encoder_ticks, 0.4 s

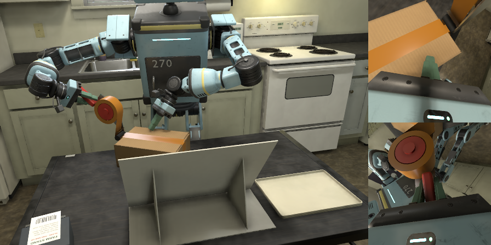R joints 59 75 -50 99 137 -98 19, 322 -338 994, -48 74 -48, -21 -62 -75, 22. L joints 93 15 -109 120 -150 56 -116, 343 -96 870, 31 -55 -78, -87 -48 0, 0. Torso joints 465. Base. Camera 1468 49 1362, -92 0 -39, 1 100 -3
2721,2905,1482,3173,3611,934,2266,22,3111,2213,805,3409,337,2685,723,0,465,0,0,2048

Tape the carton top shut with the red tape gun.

2715,2888,1466,3158,3608,948,2240,0,3113,2205,792,3395,341,2676,728,0,465,0,0,2048
